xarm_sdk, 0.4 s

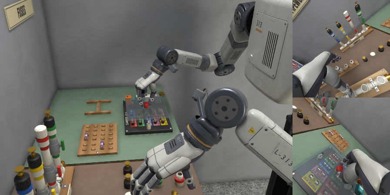R 443 -292 88, -1 4 -100, 97 25 0, 8, tips 15 30 124, 15 62 125, 6 45 63, -10 42 56, -22 42 51. L 471 298 203, 0 1 -100, -100 0 0, 96, tips 15 12 123, 21 -106 124, 4 -106 125, -13 -107 122, -28 -104 102. Base. Camera 557 707 629, -10 -88 -46, -99 11 0
right.set_servo_cartesian([443.5, -292.3, 87.6, 179.8, -2.6, 104.7])
right.set_gripper_position(73)
right.move_thumb(14.8, 30.2, 123.7)
right.move_index(15.3, 62.1, 125.1)
right.move_middle(6.3, 44.9, 62.9)
right.move_ring(-10.5, 42.0, 56.1)
right.move_little(-21.9, 41.8, 50.8)
left.set_servo_cartesian([471.4, 297.8, 203.4, 180.0, 0.4, -90.0])
left.set_gripper_position(850)
left.move_thumb(15.0, 12.0, 123.1)
left.move_index(21.1, -105.7, 124.2)
left.move_middle(4.0, -106.2, 125.3)
left.move_ring(-12.5, -106.9, 121.5)
left.move_little(-28.1, -104.4, 102.2)
base.move(0.0, 0.0, 0.0)

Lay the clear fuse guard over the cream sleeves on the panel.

right.set_servo_cartesian([442.3, -291.3, 82.2, 179.8, -2.5, 104.7])
right.set_gripper_position(0)
right.move_thumb(17.9, 57.1, 113.3)
right.move_index(20.4, 36.6, 113.8)
right.move_middle(6.2, 44.4, 63.2)
right.move_ring(-10.6, 41.9, 56.7)
right.move_little(-21.5, 41.8, 50.6)
left.set_servo_cartesian([471.2, 297.9, 203.5, 180.0, 0.4, -90.0])
base.move(0.0, -0.1, 0.0)
